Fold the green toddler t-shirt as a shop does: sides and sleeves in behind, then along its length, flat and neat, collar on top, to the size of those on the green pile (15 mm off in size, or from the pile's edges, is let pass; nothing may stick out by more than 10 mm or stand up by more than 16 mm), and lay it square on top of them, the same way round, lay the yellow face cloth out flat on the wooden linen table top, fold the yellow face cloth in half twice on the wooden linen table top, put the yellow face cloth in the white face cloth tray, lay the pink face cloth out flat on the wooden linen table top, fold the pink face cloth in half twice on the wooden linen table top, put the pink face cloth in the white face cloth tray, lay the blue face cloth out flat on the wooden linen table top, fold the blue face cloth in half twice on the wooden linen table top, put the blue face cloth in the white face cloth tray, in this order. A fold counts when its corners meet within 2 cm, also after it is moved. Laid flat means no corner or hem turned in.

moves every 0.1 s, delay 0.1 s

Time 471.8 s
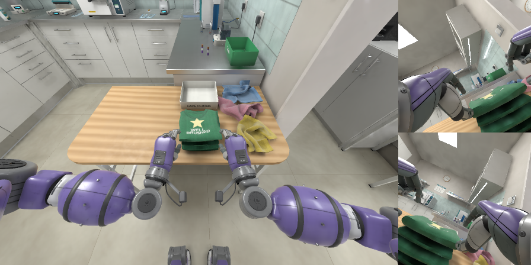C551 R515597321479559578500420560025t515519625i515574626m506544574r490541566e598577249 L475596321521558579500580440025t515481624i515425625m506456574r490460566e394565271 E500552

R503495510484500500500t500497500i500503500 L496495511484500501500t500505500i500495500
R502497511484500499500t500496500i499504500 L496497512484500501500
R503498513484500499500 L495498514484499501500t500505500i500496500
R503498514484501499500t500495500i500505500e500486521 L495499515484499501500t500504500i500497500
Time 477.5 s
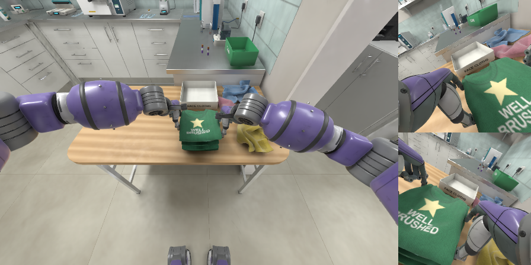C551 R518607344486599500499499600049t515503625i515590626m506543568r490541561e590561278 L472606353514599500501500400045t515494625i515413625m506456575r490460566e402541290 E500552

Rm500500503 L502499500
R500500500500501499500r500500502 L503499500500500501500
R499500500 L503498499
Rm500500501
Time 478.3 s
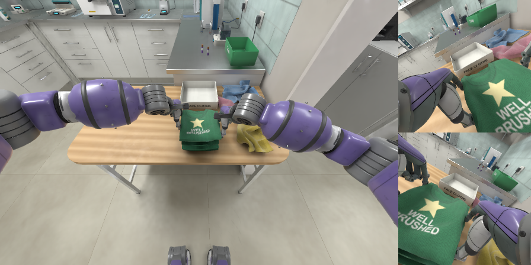C551 R518607344487599501500499600050t515502625i515591626m506543572r490541565e589562279 L474605353514599500500500400045t515494625i515413625m506456575r490460566e403541290 E500552

hold
R505498499499499500500m500500501 L495499501
R510496500t500499500 L490498501t500501500
R511493502499500501500t500498500i500502500 L488495500499499500500t500496500i500505500m500500499r500500499
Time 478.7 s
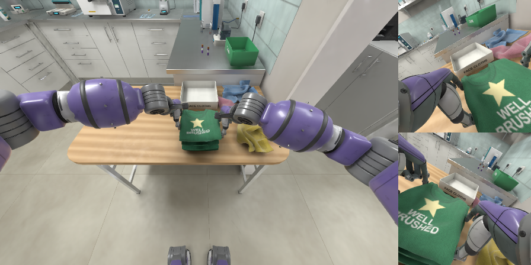C551 R519606344487599500499500600050t515502625i515591626m506543573r490541565e589561278 L472605353514599500500500400045t515494625i515413625m506456575r490460566e403540290 E500552

R508490504498500501500i500502499m500500501r500500501 L490493499498499499500t500491500i500509500m500500497r500500497
R506486506498500501500 L492489499498500499500t501488500i501512500
R505483508498500501500t500501500i500500499 L493486500498500499500t500501500i500498500m500500501r500500501
R504481508498500501500i500497500 L495482499498500499500
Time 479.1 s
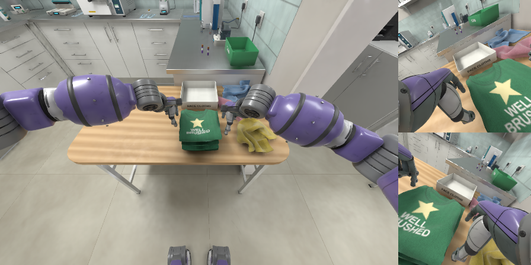C551 R522602346485599498499502600053t515500625i515593625m506543574r490541565e591559278 L469602353515599498501498400031t516485625i515423626m506456572r490459564e400539288 E500552

R503479508498500501500t500507500i500492501m500500498r500500499 L496480498497500499500t499503500i499496500
R502479508498500500500t500502499i500497500m500500501r500499501e499487508 L497480498t500502500i500498500e497486499
R502483507498500500500t500499500m500500501 L499483499498500500500
R501490504t500499500r500500501 L500489500
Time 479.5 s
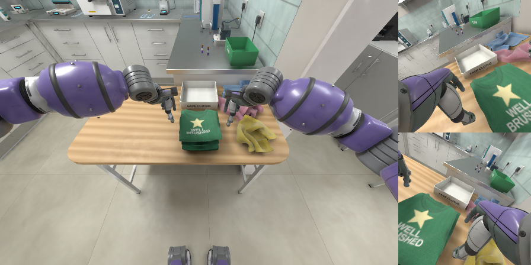C551 R523594349485599495499505600046t515504624i515587625m506543574r490540566e591555281 L467594352516599495501495400039t515490625i515417626m506456574r490459566e398534287 E500552

Rt500501500 L500496500
R500500500
hold
R500500500t500501500i500498500 L501500499t500498500i500502500
R499499497499497501500t500502500i500495500 L506499492500497499500t500497500i500503500m500500499r500500499
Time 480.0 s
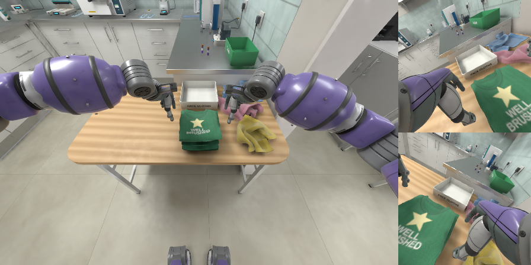C551 R524592349484599494499506600046t515504624i515589625m506543574r490540566e591553282 L467592352515599494501494400040t515490625i515416626m506456574r490459566e397533288 E500552

R498499493499495502500t500507500i500491500m500500497r500500498 L512499483500495497500t500499500i500501500m500501500r500501500
R497499489498493504500t500504500i500497500m499500500r499500500 L517499474500493496500i500501500
R496498487498491504500t500504500i500497500m500500501 L520499469499491495500t500495500i500505500m500500499r500500499
R495498486497489505500t500503500i500497500r500500501 L524498465499489494500t500499500i500502500m500499500r500499500
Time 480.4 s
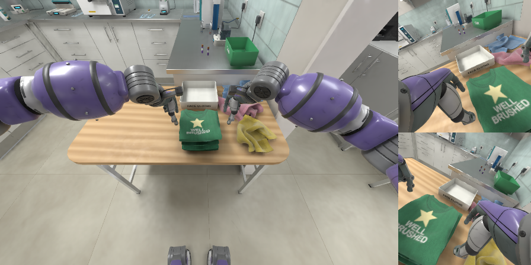C551 R522591346481598490490508599038t515509624i515582625m506543574r490540566e593553280 L473591343521598496510494401035t515488625i515419626m506457574r490460566e397534287 E500552

R495497485497488505500t500506500i500495500 L526498462499489494500t500494500i500505500e509505506
R495498484497489505500t500509500i500495500 L527498461499489494500i500505500m500500501r500500501e512506508
R495498484497489505500t500505500i500495500 L527497462499489494500t500494500i500505500e516506510
R495498485497489505500t500504500i500496500 L526498463499489494500i500506500e519509511
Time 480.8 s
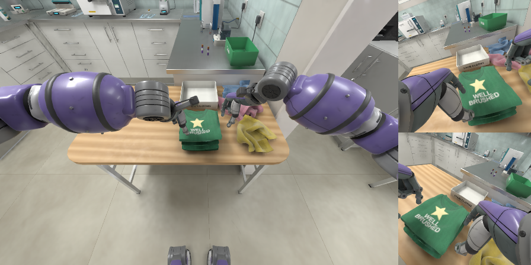C551 R520591340477596484475510596028t515516625i515577625m506543575r490540566e596553277 L483590329529596499523492403028t515483625i515424626m506456574r490460566e400536289 E500552

R495498486497490505500t500503500i500496500 L523499466499490495500t500496500i500506500e522508512
R496498488497491504500t500504500i500496500 L519499471499491496500t500495500i500505500e520511510
R497499491498493503500t500504500i500496500 L515499478499493497500t500495500e518509508
R498499495499496502500t500505500i500496500 L509499487t500496499i500505499m500500499r500500499e511505505
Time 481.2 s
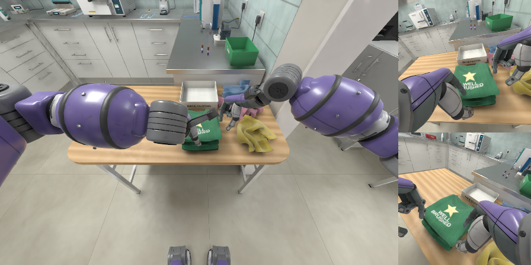C551 R518590334474594477461512591021t515521625i516571625m506543575r490540566e598552275 L493590315535593503536489408019t515477625i515431626m506456574r490460566e410541294 E500552

Rt500501500i499500500 L504500495t500492498i501509498m500500497r500500497e505500503
Rt500505499i500496499m500500498r500500499 Lt500499500i499500500m500500501r500501500
Rt500502500i500499500m500500499r500499500 Li499497501m500500501r500500501
Rt500503500i500498500r500499500
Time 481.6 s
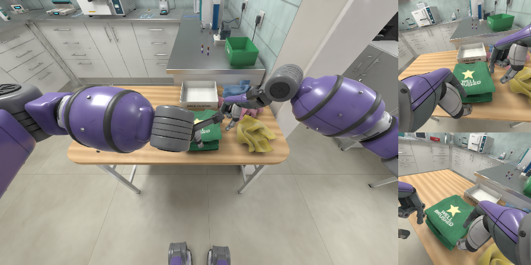C551 R518589333473593476459512591016t515525624i515568625m506543574r490540566e598552275 L494589314536593503537488408012t515473624i515435625m506457574r490460565e411541295 E500552

Rt500506499i500495499m500500499r500500498 B500498500
Rt500501500i499500500m500500501r500501500 B500495501
Rt500498500 B501491503
B501488504
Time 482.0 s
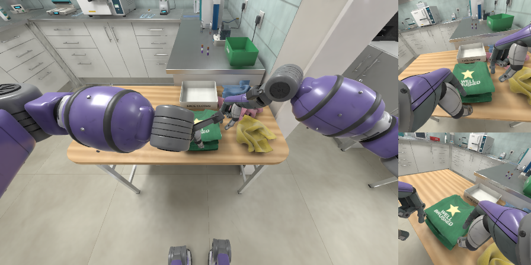C551 R518589333473593476460512591013t515527624i515568625m506543574r490541565e598552275 L494589314536593502537488408015t515474625i515432626m506457574r490460566e411541295 E500552

B501484505
B500480505
B500477506
B501474507
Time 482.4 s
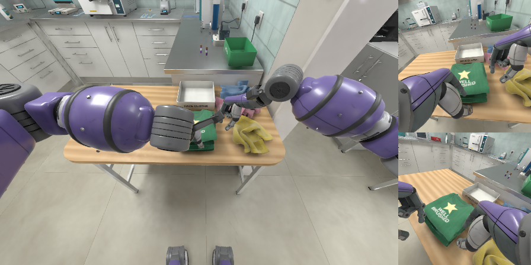C551 R518589333473593476460512591015t515525624i515568625m506543574r490541566e597552275 L494589314536593502537488408015t515474625i515432626m506457574r490460566e410541295 E500552

B501471508
B501469508
B501466509
B502464510
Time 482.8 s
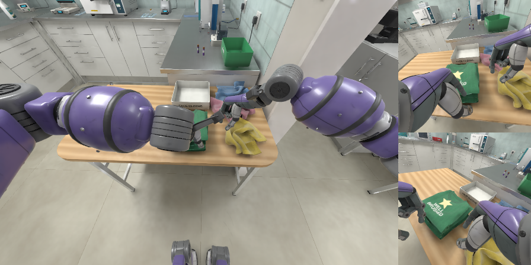C551 R518589333473593476460512591016t515525624i515568625m506543574r490541566e598552275 L494589314536593502537488408015t515474625i515432626m506457574r490460566e411541295 E500552

B502462511
B501461511
B501461511
B501459511
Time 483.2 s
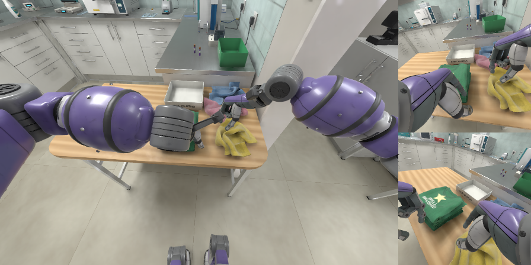C551 R518590333473593476460512591016t515525624i515568625m506543574r490541566e596552274 L494590314536593502537488408015t515474625i515432626m506457574r490460566e409541295 E500552

B502458511
B502458511
B502458511
B501459511
